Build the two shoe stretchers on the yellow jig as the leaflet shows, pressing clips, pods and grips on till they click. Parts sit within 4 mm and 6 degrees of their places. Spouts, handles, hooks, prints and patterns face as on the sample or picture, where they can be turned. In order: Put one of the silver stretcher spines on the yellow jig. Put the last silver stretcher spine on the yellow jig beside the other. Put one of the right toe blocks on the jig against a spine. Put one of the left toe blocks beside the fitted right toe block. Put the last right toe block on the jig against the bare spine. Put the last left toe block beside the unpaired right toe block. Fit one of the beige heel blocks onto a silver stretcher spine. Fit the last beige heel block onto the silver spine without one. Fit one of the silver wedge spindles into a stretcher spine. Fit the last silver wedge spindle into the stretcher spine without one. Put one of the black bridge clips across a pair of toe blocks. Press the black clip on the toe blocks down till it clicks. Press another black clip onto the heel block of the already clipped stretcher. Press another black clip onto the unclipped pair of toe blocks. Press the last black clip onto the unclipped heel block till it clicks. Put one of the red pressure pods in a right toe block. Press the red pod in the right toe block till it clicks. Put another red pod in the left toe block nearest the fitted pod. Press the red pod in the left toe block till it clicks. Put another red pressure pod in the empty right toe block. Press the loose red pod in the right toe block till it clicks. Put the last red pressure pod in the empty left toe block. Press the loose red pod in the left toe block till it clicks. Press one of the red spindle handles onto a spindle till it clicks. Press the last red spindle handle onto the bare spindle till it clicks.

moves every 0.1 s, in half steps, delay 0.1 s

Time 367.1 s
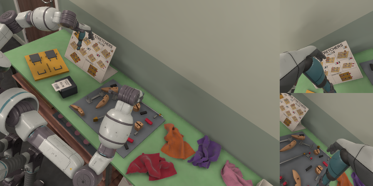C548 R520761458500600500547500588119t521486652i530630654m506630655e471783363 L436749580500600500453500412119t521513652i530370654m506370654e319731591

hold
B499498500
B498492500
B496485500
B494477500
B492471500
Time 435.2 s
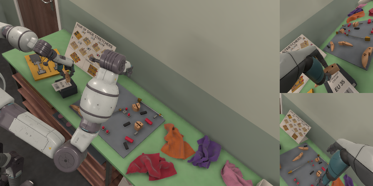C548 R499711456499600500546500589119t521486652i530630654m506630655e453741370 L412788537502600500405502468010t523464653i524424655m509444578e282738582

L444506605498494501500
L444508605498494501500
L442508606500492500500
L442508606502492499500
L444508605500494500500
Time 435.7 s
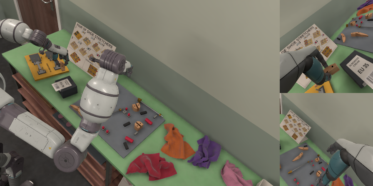C548 R499711456499600500546500589119t521486652i530630654m506630655e453741370 L396789567502600500408501461010t523464653i524424655m509444578e260735586

L444508605500494500500
L445508607500492500500
L442510606500492500500
L442510606500492500500
L443510604501494502500
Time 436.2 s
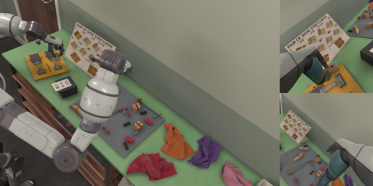C548 R499711456499600500546500589119t521486652i530630654m506630655e453741370 L382792594502600500410501456010t523464653i524424655m509444578e243733586

L447512599503494501500
L450514592502494499500
L458520578500494500500
L467524562500496500500
L482528536
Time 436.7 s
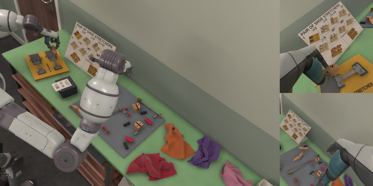C548 R499710456499600500546500589119t521486652i530630654m506630655e453741370 L370795617501600500413501451010t523464653i524424655m509444578e233732584

L491530517
L499518503
hold
L499500498500498500500t503480494
hold
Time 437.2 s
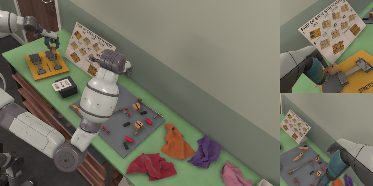C548 R499711456499600500546500589119t521486652i530630654m506630655e453741370 L368800621502600500413502451010t523464653i524424655m509444578e232734584

hold
hold
L501502502501506502500
L501506502501510502500
L501508502
L500510500
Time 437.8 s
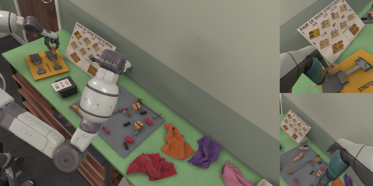C548 R499711456499600500546500589119t521486652i530630654m506630655e453741370 L368801621501600501412501453010t522464653i524424655m509444578e232734584

L499510498
L499512498
L500514500
L500518500
L502522499
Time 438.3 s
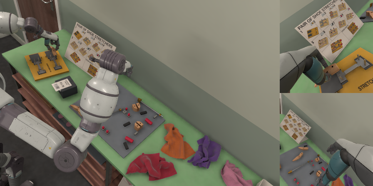C548 R499711456499600500546500589119t521486652i530630654m506630655e453741370 L368804621501600501411501454010t522464653i524424655m509444578e232735584

L502526499
L500526500
L500526500
L500522500
L502518499
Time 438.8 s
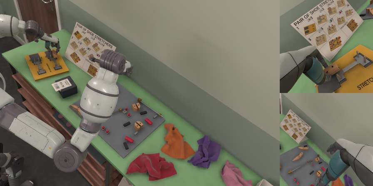C548 R499711456499600500546500589119t521486652i530630654m506630655e453741370 L368810621501600501411501454010t522464653i524424655m509444578e233738583

L500512500
L500508500
L500504500
hold
hold
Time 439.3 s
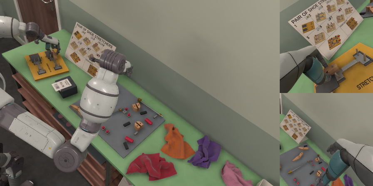C548 R499710456499600500546500589119t521486652i530630654m506630655e453741370 L368813621501600501411501454010t522464653i524424655m509444578e234740583

hold
L500502500t501490497i501509497
L500504500t501500500i500501500
L501502502t500501500i500499500e501494502
hold
L503500501t500501500i500499500
L503498501i500499500
L503494501t500504500i499495500m500500501
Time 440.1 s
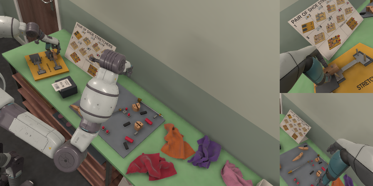C548 R499711456499600500546500589119t521486652i530630654m506630655e453741370 L368813621501600501411501454013t522466653i524422655m509444578e234739583

L501488502t500505500i499494500m500501506
L500470500m500501507
L500452500t500501500m500500507
L500436500t500498500m499500507
L500432500m500501506
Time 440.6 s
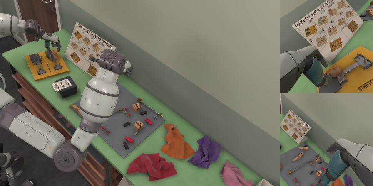C548 R499710456499600500546500589119t521486652i530630654m506630655e453741370 L368806621501600501411501454020t522471653i523415655m509445586e233737583

L501432502m500501505
L500444500m500501504
L498460501
L498476501
L500488500
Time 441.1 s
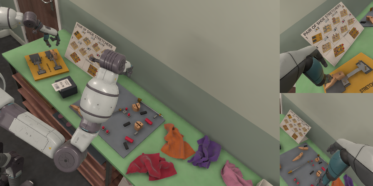C548 R499711456499600500546500589119t521486652i530630654m506630655e453741370 L368792621501600501411501454018t522469653i523415655m509446593e232730585

L501494502
hold
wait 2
B500499500
B498495500
B497488500
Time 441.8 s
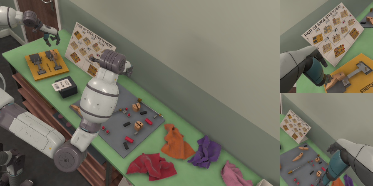C548 R499710456499600500546500589119t521486652i530630654m506630655e454741370 L368791621501600501411501454018t522469653i523415655m509446593e232730585

B495481500
B493475500
B491471500
B491467500
B490465500
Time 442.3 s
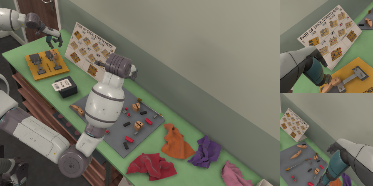C548 R506711450499600500546500589119t521486652i530630654m506630655e461741363 L376791614501600500411501454018t522469653i523415655m509446593e240730578

L500500500 B490463500
B489462500
B489462500
B490464500
B491468500
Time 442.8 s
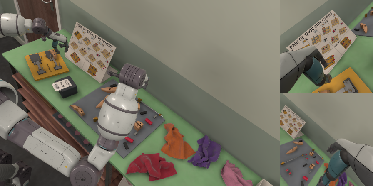C548 R520711436499600500546500589119t521486652i530630654m506630655e475741349 L390791601501600501411501454018t522469653i523415655m509446593e254730564

B492472500
B493477500
B495482500
B497488500
hold
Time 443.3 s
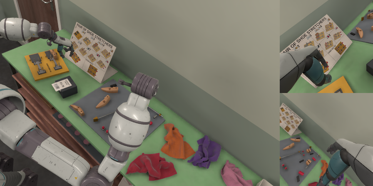C548 R531711426499600500546500589119t521486652i530630654m506630655e485741339 L401791591501600501411501454018t522469653i523415655m509446593e264730555

hold
hold
hold
hold
hold
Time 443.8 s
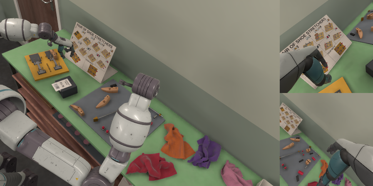C548 R531710426499600500546500589119t521486652i530630654m506630655e486741339 L401791590501600501411501454018t522469653i523415655m509446593e265730554

hold
hold
hold
hold
R500504500 L500496500
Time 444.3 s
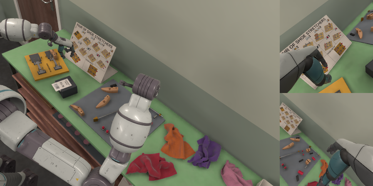C548 R532711426499600500546500589119t521486652i530630654m506630655e486741339 L401791590501600501411501454018t522469653i523415655m509446593e265730554

R502514499e502516508 Le499506503
R503522501e504528514 Le497514506
R501530502498500501500e506536515 L500502500e498522508
R499530503e505538513 Le496522509
R498534501e505542513 Le497526511
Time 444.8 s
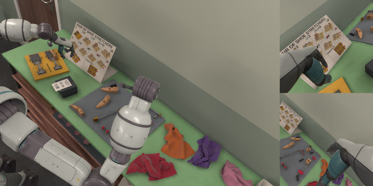C548 R532715426499600500546501589119t521486652i530630654m506630655e487746341 L401791590501600501411501454018t522469653i523415655m509446593e265732555

R500538500e504548511 Le497530511
R502540499e504550511 Le499530510
R502540499e503548510 Le499528510
R499540498e503548510 Le499530510
R497540499e502548508 L500500500e501530509
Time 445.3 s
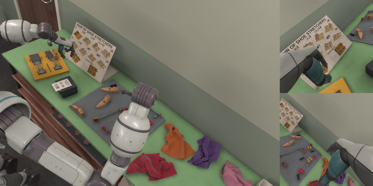C548 R532725426499600499546501589119t521486652i530630654m506630655e488758344 L401790590501600501411501454018t522469653i523415655m509446593e264739557

R500536500e502544508 Le500528507
R500532500e502538508 L500500500e501522506
R500528500e501534506 Le501520506
R499522498500500500500e500528504 Le500514504
R501514497e500522504 L500502500e499512503
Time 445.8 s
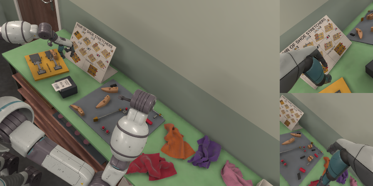C548 R532734426499600499546501589119t521486652i530630654m506630655e488769346 L401791590501600501411501454018t522469653i523415655m509446593e264746559

R500506500502500499500
hold
R500502500
hold
hold
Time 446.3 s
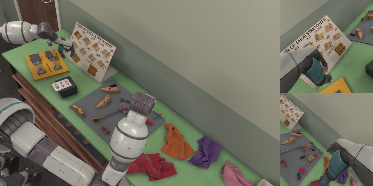C548 R532735426500600500546500589119t521486652i530630654m506630655e489772346 L401790590501600501411501454018t522469653i523415655m509446593e264747559

hold
L502490499t499502500i499498500
L505476497500498500500
R500500500 L522472487500490500500
L543480475500482500500t500501500
L565492461498474501500
